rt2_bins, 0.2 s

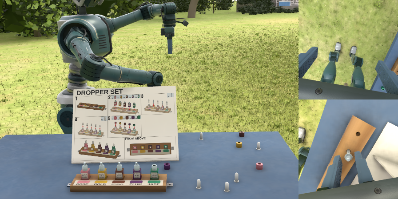R 398 -315 71, 0 0 -100, 64 -77 0, 25. L 461 62 351, 0 0 -100, 0 -100 0, 110. Base. Camera 520 -1946 612, -9 96 -25, 100 8 -4

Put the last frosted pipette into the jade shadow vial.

0 128 128 128 128 128 128 251 128 128 128 128 128 128 0 128 128 128
